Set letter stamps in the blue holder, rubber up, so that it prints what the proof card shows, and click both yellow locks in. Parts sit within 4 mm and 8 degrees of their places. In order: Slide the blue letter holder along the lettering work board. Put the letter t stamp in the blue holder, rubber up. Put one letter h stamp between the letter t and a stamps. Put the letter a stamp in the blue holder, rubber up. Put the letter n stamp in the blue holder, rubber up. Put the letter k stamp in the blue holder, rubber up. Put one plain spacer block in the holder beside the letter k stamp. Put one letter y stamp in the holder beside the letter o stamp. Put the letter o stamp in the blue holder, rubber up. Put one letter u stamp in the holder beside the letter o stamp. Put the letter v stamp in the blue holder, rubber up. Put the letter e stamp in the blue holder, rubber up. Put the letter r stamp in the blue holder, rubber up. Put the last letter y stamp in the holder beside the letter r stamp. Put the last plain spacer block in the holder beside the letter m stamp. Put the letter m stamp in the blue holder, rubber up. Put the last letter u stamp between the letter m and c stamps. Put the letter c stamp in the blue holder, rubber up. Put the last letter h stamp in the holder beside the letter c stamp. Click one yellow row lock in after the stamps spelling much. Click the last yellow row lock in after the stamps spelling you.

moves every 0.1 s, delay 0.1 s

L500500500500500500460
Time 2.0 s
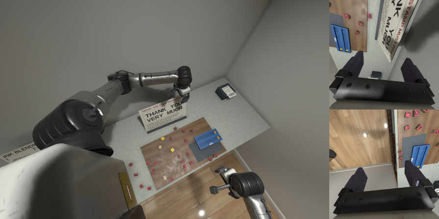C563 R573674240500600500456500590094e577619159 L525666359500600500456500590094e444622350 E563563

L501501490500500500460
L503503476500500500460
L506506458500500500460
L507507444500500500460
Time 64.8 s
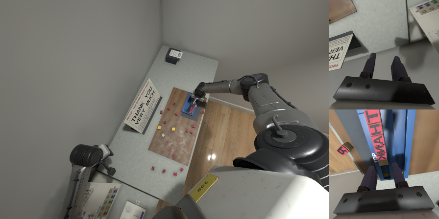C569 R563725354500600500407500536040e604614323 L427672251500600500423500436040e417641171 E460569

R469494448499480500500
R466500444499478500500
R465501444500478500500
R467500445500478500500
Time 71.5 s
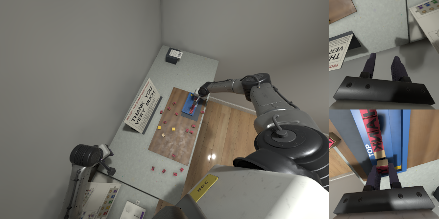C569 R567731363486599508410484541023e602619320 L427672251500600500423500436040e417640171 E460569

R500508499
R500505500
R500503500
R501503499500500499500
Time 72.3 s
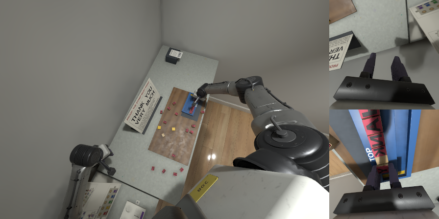C569 R567735362495600505409494541023e596622320 L427672251500600500423500436040e417640171 E460569

R498503499497500494500
R499501500499500498500
hold
hold
R500500500500500500517
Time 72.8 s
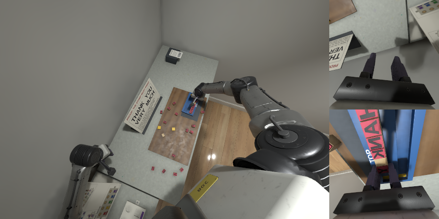C569 R567736362501600502409500541023e593624321 L427672251500600500423500436040e417640171 E460569

hold
hold
hold
hold
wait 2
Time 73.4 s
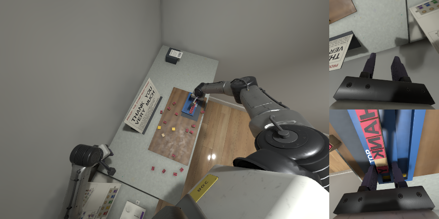C569 R567736362501600502409500541040e593624321 L427672251500600500423500436040e417640171 E460569

hold
R500493500
R500479500e515480509
R497469492500493500500e523470511
R491468477500482500500e525469509
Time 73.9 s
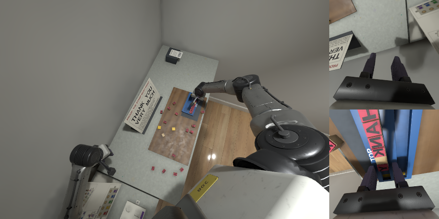C569 R567730362501600502408500540040e599616324 L427672251500600500423500436040e417640171 E460569

R484478459499470500500
R479490447498460499500
R477498441498454499500
R475500439499452500500
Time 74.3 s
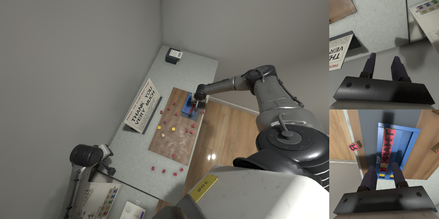C569 R558722341501600501401501485040e604611324 L427672251500600500423500436040e417641171 E460569

R476500440499453500500
R476500440499453500500e488508502
R476502441498454500500
R477503443499455500500
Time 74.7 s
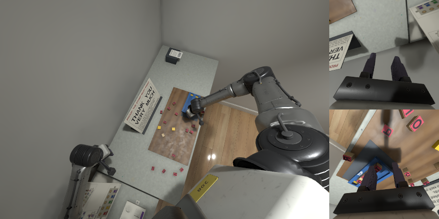C569 R550722318500600501428501431040e600614325 L427672251500600500423500436040e417641171 E460569

R481508451499462500500
R486514464499472500500
R491513479499484500500
R496507491500493500500
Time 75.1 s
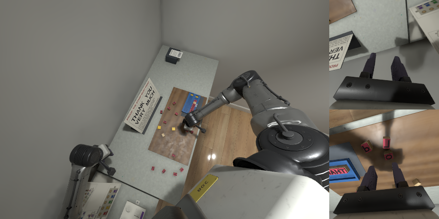C569 R541726302500600500471500404040e592620326 L426671254500600500423500436040e416640175 E460569

hold
hold
hold
R500510500
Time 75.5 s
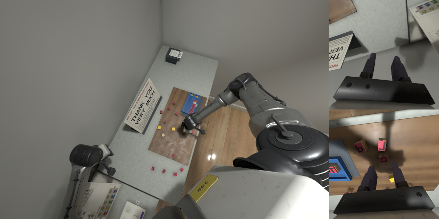C569 R541726302500600500473500404040e592621326 L426671254500600500423500436040e416640175 E460569

R500521500e489510496
R499525499
R499522500
R501514500
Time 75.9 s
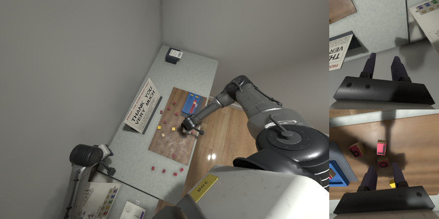C569 R541735302500600500473500404040e587625324 L426671254500600500423500436040e416640175 E460569

hold
R500500500
hold
R500500499500500500460
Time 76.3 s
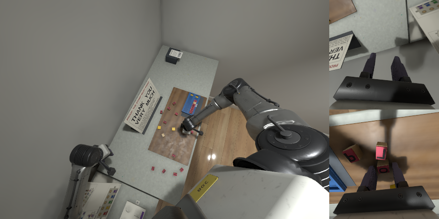C569 R542738299500600500473500404040e587627320 L427672251500600500423500436040e417640171 E460569

R500500500
hold
hold
hold
hold
